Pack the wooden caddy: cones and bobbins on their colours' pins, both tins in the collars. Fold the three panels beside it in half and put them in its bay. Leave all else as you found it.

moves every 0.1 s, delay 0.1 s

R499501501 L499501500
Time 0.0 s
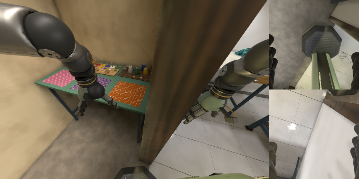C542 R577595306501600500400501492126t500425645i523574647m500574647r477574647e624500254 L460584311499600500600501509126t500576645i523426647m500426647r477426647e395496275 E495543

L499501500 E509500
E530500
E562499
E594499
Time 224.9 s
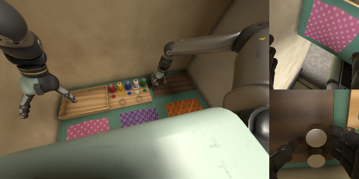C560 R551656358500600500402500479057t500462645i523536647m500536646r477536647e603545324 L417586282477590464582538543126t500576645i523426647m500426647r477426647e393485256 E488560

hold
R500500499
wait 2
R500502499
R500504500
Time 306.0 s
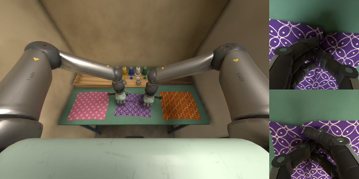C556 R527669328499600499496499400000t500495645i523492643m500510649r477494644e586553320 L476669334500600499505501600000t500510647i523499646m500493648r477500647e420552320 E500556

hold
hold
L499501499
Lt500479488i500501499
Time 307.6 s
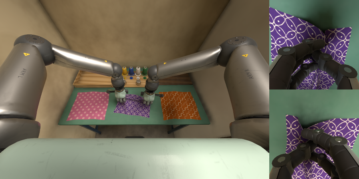C556 R527659328500600500494500400000t500495645i523489642m500510649r477494644e587547319 L476659334500600499505501600000t500506645i523508642m500491649r477504645e418546320 E500556

R500479499 L500480499500501500500
R500479500500501500500 L499479499
R500480499500502500500e502484497 L499479499500501500500e497482497
R500480499e502482497 L500480498
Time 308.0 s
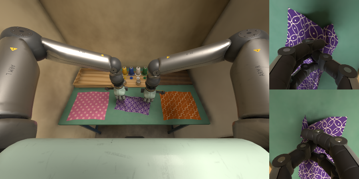C556 R527649328500600500493500400000t500495645i523489642m500510649r477494644e589541318 L476649334500600500506500600000t500506645i523508642m500491649r477504645e416540319 E500556

R500479499 L500479499500501500500
R500479500500501500500 L500479499
R500480500 L500480499500501501500
R501482499500501500500 L500482499500502501500
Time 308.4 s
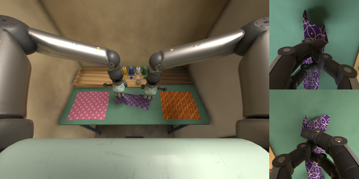C556 R526639328500600500491500400000t500495645i523489642m500510649r477494644e590534317 L476639334500600500508500600000t500506645i523508642m500490649r477504645e415533317 E500556

R501484499 L500484499
R500486499500501500500 L500485499
R500489499 L499489499
R500491499 L499491499
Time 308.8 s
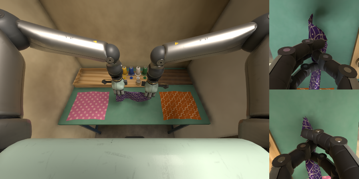C556 R526632328500600501490501401000t500495645i523489642m500510649r477494644e591530315 L476632334500600500509500600000t500506645i523508642m500490649r477504644e414528316 E500556

R500493500500501500500 L500493499500501500500
R500496500 L500496499
R500498499 L500498499
hold
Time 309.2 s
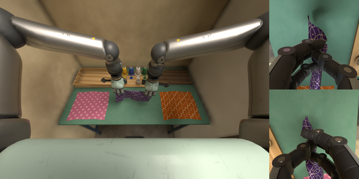C556 R526629328500600500489501401000t500495645i523489642m500510649r477494644e592528315 L476630334500600500510500599000t500506645i523508642m500490649r477504644e413526315 E500556

hold
hold
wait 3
B501499502
B503497509
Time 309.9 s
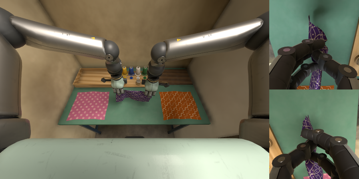C556 R526629328500600500489500401000t500495645i523489642m500510649r477494644e592528315 L476629334500600500510500599000t500505645i523508642m500490649r477505644e413526315 E500556

B508494520
B513490532
B518486543
B522484553
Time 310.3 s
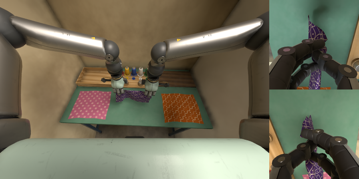C556 R526629329500600501489501401000t500495645i523489642m500510649r477494644e592528315 L477629334500600500510500599000t500505645i523508642m500490649r477505644e414526316 E500556

R501501499 L500501499 B525482560
B527479568
B529478572
B531478576
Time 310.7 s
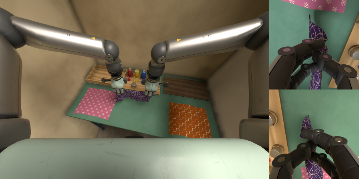C556 R526629329500600500489500401000t500496645i523489642m500510649r477494644e592528315 L476630334500600500510500599000t500505645i523508642m500490649r477505644e413526315 E500556

B532477577
B531477577
B529479572
B528480567
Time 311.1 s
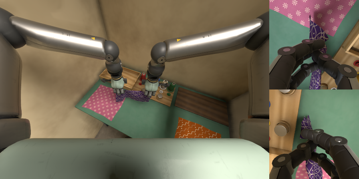C556 R526629328500600500489500401000t500496645i523489642m500510649r477494644e592528314 L476630333500600500510500599000t500505644i523508642m500490649r477505644e413526314 E500556

B525482561
B522484554
B517487542
B513490532
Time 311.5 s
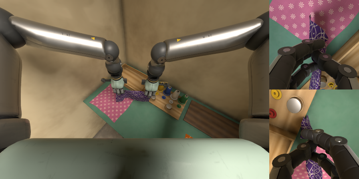C556 R526629328500600500489500401000t500496644i523489642m500511649r477494644e592528314 L476630333500600500510500599000t500505644i523508642m500490649r477505644e413526314 E500556

B508494521
B503497509
hold
hold
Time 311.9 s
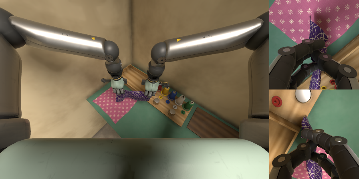C556 R526629328500600500489500401000t500496644i523489642m500511649r477494644e592528314 L476630333500600500510500599000t500505644i523508642m500490649r477505644e413526314 E500556

hold
hold
L500501500
R500500499 L500500499
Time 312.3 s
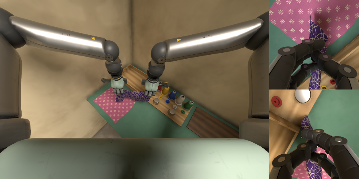C556 R526629328500600500489500401000t500496644i523489642m500511649r477494644e592528315 L476629334500600500510500599000t500505644i523508642m500490649r477505644e413526315 E500556

Re501501498 Le499501498
Re502504497 Le498504497
Re502506496 Le498506496
Re502505496 Le498506496
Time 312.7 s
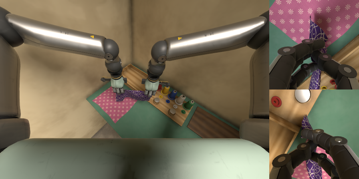C556 R526627328500600500489500401000t500496644i523489642m500511649r477494644e592526314 L477627333500600500510500599000t500505644i523508642m500490649r477505644e413525314 E500556

Re502506496 Le498506496
Re501505497 Le499505497
R500501498e501504498 L500501499e499504498
hold
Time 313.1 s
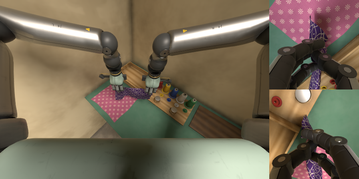C556 R526620328500600500489500401000t500496644i523489642m500511649r477494644e593522312 L477620333500600500510500599000t500505644i523508642m500490649r477505644e412521313 E500556

hold
hold
hold
hold
R499501500500501500500 L499501501500501500500
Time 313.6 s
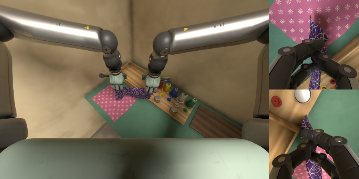C556 R526619328500600500489500401000t500496644i523489642m500511649r477494644e593522312 L477620334500600500510500599000t500505644i523508642m500490649r477505644e412521312 E500556

R497501502501502500500 L498501504501502500500
R495501503501503500500 L497501508501503500500
R494501504501505500500 L497501511501504500500
R492502505501506500500e489498503 L496502513502506500500
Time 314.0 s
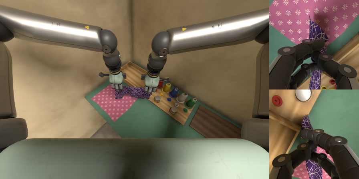C556 R525619329500600501486501401000t500496644i523489642m500511649r477494644e592522313 L476620336500600501513499599000t500505644i523508642m500490649r477505644e412521312 E500556

R490502506501507499500e486494503 L496502516502507500500
R488502507502508499500t500518489e483492503 L495501519502507500500
R486502509503509500500e482493503 L494502521502508500500
R486503510503511500500 L494502522503509500500
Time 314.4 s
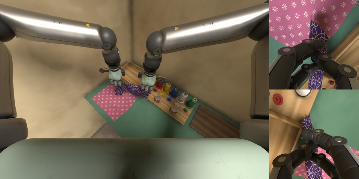C556 R521620332501600503476503403000t500497644i523489642m500511649r477492642e586520314 L474620343500600503523497597000t500504644i523508642m500490650r477506643e412521313 E500556

R485503511502512500500 L494502522503509500500
R484503511502511500500 L494502522503509500500
R484502511503511499500 L494502522503509500500m500520491
R484502511503511499500 L494502522502509500500
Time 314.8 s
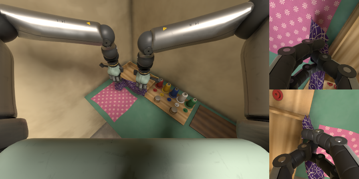C556 R514621338502600506460507409000t500497644i523489642m500511649r477490642e578521317 L471621353501600506536494593000t500504644i523508642m500489650r477509642e413521313 E500556

R483503511503512500500 L493502522502509500500
R485503511502512500500 L494502522503509500500
R486503511502512499500e477497501 L495501522503509500500
R489504511503511499500e477492499 L494501521503509500500
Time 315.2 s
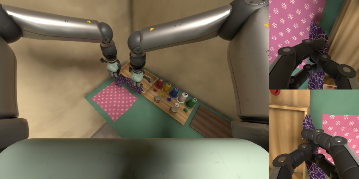C556 R507622343505599509444511418000t500498643i523489642m500512649r477490641e569522319 L469621364502600509549491587000t500503644i523508642m500488650r477510641e414522314 E500556

R493505512504509499500e482495499 L494502522503509500500
R500507513504506499500 L495502522503510500500
R506508515504502498500 L496503522503510500500
R510510514504500498500 L500504522504507500500
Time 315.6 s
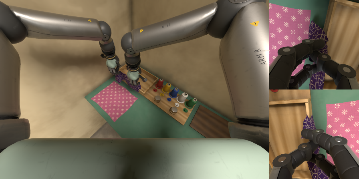C556 R504624349508599513434515427000t500498643i523489642m500512650r477490641e561521319 L466622374503599512561488579000t500503643i523508642m500488650r477510641e417523315 E500556

R511510512505500498500 L504506521504505499500
R512511511505500498500 L508508519505502499500
R512513510504500497500 L511509517506500499500
R512515509504500497500 L513511515506500498500
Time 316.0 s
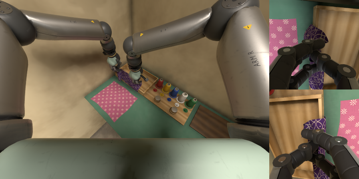C556 R508628355511597520435522428000t500499643i523489642m500512650r477490641e561523319 L467625383506598517567483572000t500503643i523508642m500488650r477509642e420526317 E500556

R512516509504500498500 L513513514506500498500
R511515509503501498500e502512504 L511515513506500498500e509509504
R512514509503501497500e501512503 L512516513506500498500
R512513510503500498500 L511516512506500498500
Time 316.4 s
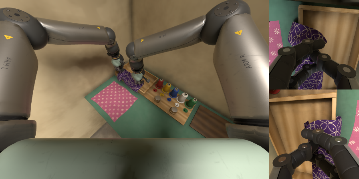C556 R513634360515596525435529430000t500499643i523489642m500512650r477490641e561527320 L473630390509596525567476570000t500503643i523508642m500488650r477508643e424530319 E500556

R513512511503500498500 L511516512506500499500
R513510511503500498500 L512514514506500499500
R514509511503500498500 L513512515505500498500
R514507512503500498500 L514511515504500498500
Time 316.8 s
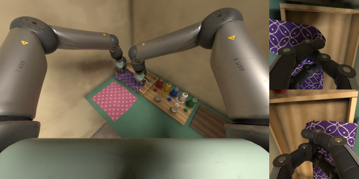C556 R518639366518594529436533431000t500499643i523489642m500512650r477490641e561531321 L479637396511594533567469567000t500503643i523508642m500488650r477508642e428536321 E500556

R512506510502500498500 L514508515504500499500
R510506508502500499500 L513507513504500499500
R509506507502500499500e504509502 L511506511504500499500
R508505506e505510502 L508505509
